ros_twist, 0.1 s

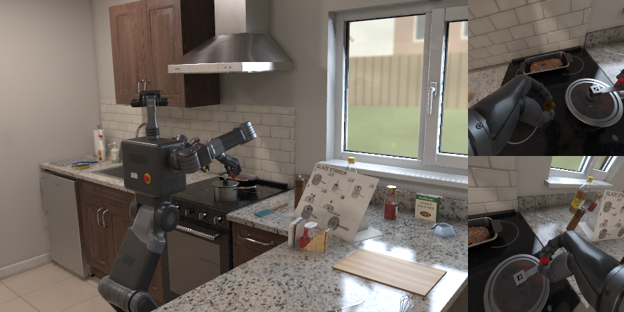R 509 -47 172, 34 22 -91, 61 -79 3, 14, tips 15 30 124, 24 57 126, 7 61 125, -10 43 56, -22 42 51. L 483 144 176, 9 -41 -91, -98 -21 0, 18, tips 15 -27 124, 24 -60 126, 6 -61 125, -11 -43 56, -22 -42 51. Base. Camera -1311 -1638 744, 74 64 -19, 65 -76 -3

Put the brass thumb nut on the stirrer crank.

right_twist: {linear: {x: 0.016, y: 0.009, z: -0.001}, angular: {x: 0.00, y: -0.03, z: 0.26}}
right_gripper: {position: 0.000}
right_thumb: {thumb_x: 0.000, thumb_y: 0.000, thumb_z: 0.000}
right_index: {index_x: 0.000, index_y: 0.000, index_z: 0.000}
right_middle: {middle_x: 0.000, middle_y: 0.000, middle_z: 0.000}
right_ring: {ring_x: 0.000, ring_y: 0.000, ring_z: 0.000}
right_little: {little_x: 0.000, little_y: 0.000, little_z: 0.000}
left_twist: {linear: {x: 0.000, y: 0.000, z: 0.000}, angular: {x: 0.00, y: 0.00, z: 0.00}}
left_gripper: {position: 0.003}
left_thumb: {thumb_x: 0.000, thumb_y: 0.000, thumb_z: 0.000}
left_index: {index_x: 0.000, index_y: 0.000, index_z: 0.000}
left_middle: {middle_x: 0.000, middle_y: 0.000, middle_z: 0.000}
left_ring: {ring_x: 0.000, ring_y: 0.000, ring_z: 0.000}
left_little: {little_x: 0.000, little_y: 0.000, little_z: 0.000}
cmd_vel: {linear: {x: 0.000, y: 0.000}, angular: {z: 0.00}}
